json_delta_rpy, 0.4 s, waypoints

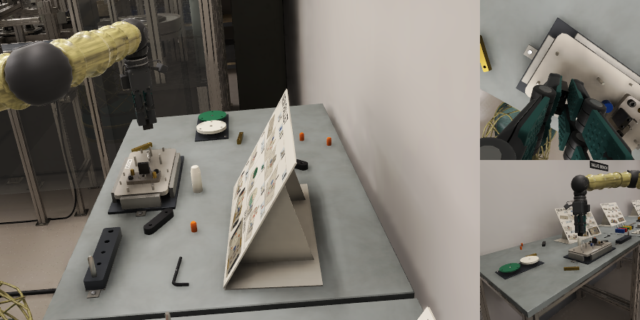R 677 -252 162, 2 0 -100, -21 -98 -1, 10. Base. Camera 227 -1653 672, 42 80 -42, 86 -50 -8

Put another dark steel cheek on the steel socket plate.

{"arm": {"position": {"x": -65.6, "y": -114.5, "z": -24.1}, "rotation": {"roll": 0.1, "pitch": 0.6, "yaw": -12.3}, "grip": 0.00}}
